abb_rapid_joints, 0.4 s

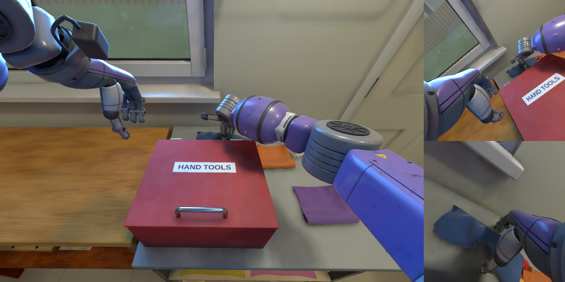R joints 99 11 -89 51 48 -62 64, 689 -61 888, -4 0 -100, 98 -20 -4, 85, tips 15 -3 124, 21 96 126, 4 97 125, -13 97 121. L joints 109 54 -54 131 76 -103 64, 425 162 1153, -4 0 -100, -100 8 4, 40, tips 15 -20 124, 21 -75 125, 4 -75 125, -13 -75 122. Torso joints 452. Base. Head 0 42. Camera 161 0 1344, 74 0 -67, 0 -100 0
T_ROB_R: MoveAbsJ [99.3,10.6,-88.5,51.4,48.4,-61.8,63.6], vmax, fine, tool0;
T_ROB_R: g_MoveTo 84.6;
T_ROB_R: Set_thumb [15.2,-3.0,124.2];
T_ROB_R: Set_index [20.6,96.5,125.5];
T_ROB_R: Set_middle [3.8,96.6,125.2];
T_ROB_R: Set_ring [-12.5,97.0,121.3];
T_ROB_L: MoveAbsJ [109.0,54.2,-54.0,131.1,75.6,-103.2,63.8], vmax, fine, tool0;
T_ROB_L: g_MoveTo 39.9;
T_ROB_L: Set_thumb [14.6,-19.7,124.1];
T_ROB_L: Set_index [21.4,-74.6,125.1];
T_ROB_L: Set_middle [3.9,-74.6,125.1];
T_ROB_L: Set_ring [-12.7,-74.7,121.9];
Set_torso [451.7];
Set_base [0.0,0.0,0.0];
Set_head [-0.1,41.9];

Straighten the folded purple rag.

T_ROB_R: MoveAbsJ [103.5,16.2,-88.5,60.5,51.1,-66.3,63.8], vmax, fine, tool0;
T_ROB_R: Set_thumb [15.2,-3.0,124.3];
T_ROB_R: Set_index [20.5,96.4,125.5];
T_ROB_R: Set_middle [3.8,96.8,125.2];
T_ROB_R: Set_ring [-12.5,97.2,121.3];
T_ROB_L: MoveAbsJ [108.9,54.2,-54.1,131.1,75.5,-103.1,63.9], vmax, fine, tool0;
T_ROB_L: g_MoveTo 40.1;
T_ROB_L: Set_thumb [14.8,-20.3,124.1];
T_ROB_L: Set_index [21.4,-74.1,125.0];
T_ROB_L: Set_middle [3.9,-74.1,125.1];
Set_base [0.0,-0.1,0.0];
